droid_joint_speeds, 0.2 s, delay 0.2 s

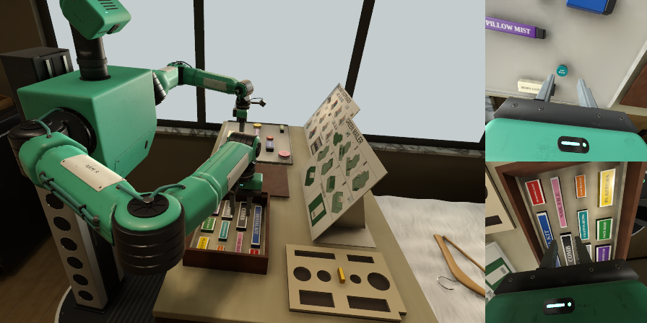R joints 91 32 -94 113 -91 87 -14, 500 -81 921, 1 0 -100, -99 -10 -1, 34. L joints 117 100 -121 119 -96 89 27, 386 537 894, 0 0 -100, 11 -99 0, 45. Torso joints 586. Base. Camera 608 -749 1469, -14 86 -49, 98 19 4

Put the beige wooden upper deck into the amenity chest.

[0.00, 0.00, 0.00, 0.00, 0.00, 0.00, 0.00, 0.69, -0.01, 0.00, 0.00, -0.01, 0.00, -0.01, -0.01, 0.60, 0.000, 0.000, 0.000, 0.00]
